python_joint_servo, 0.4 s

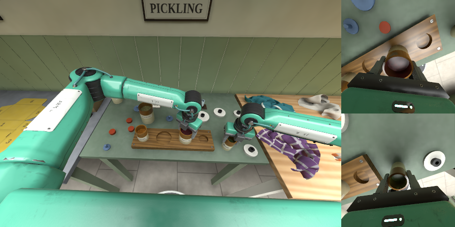R joints 80 67 -95 129 -103 82 -104, 428 -294 62, 0 0 -100, -23 -97 0, 49. L joints 90 10 -99 105 -93 81 -123, 457 -70 91, 1 0 -100, -63 -78 0, 71. Torso joints 603. Base. Camera 134 1 592, 67 2 -74, 3 -100 0
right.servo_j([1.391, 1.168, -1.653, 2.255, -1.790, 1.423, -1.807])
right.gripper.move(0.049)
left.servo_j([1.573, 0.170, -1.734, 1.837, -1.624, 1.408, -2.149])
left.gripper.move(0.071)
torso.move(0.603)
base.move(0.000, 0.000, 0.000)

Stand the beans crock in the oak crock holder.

right.servo_j([1.395, 1.169, -1.651, 2.257, -1.787, 1.429, -1.807])
right.gripper.move(0.039)
left.servo_j([1.576, 0.170, -1.731, 1.838, -1.619, 1.412, -2.149])
left.gripper.move(0.084)
